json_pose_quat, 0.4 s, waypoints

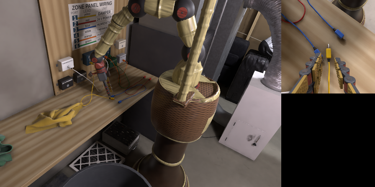R 508 139 930, -24 -19 -95, -62 78 0, 28. Base. Camera -228 1006 1738, 39 -72 -58, -83 -55 12
{"arm": {"position": [0.508, 0.139, 0.930], "rotation": [0.145, 0.327, -0.932, 0.051], "gripper": 0.028}, "base": [0.000, 0.000, 0.000]}

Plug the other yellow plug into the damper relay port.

{"arm": {"position": [0.508, 0.139, 0.927], "rotation": [0.146, 0.323, -0.934, 0.050]}, "base": [0.001, 0.000, 0.000]}
